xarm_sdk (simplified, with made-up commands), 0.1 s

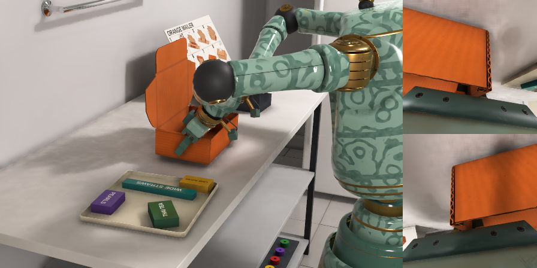R 551 -30 38, 59 5 -81, -8 100 0, 9. L 535 210 39, 59 4 -81, -7 100 0, 9. Base. Camera -157 1545 632, 40 -85 -34, -90 -43 1
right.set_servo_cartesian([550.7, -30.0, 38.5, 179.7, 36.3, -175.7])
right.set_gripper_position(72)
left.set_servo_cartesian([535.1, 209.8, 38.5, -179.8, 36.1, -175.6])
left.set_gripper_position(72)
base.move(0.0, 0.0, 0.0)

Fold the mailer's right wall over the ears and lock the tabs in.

right.set_servo_cartesian([551.1, -30.6, 50.4, 179.6, 36.4, -175.7])
right.set_gripper_position(43)
left.set_servo_cartesian([534.5, 209.7, 50.5, -179.4, 36.0, -175.6])
left.set_gripper_position(13)
base.move(0.1, 0.0, 0.0)
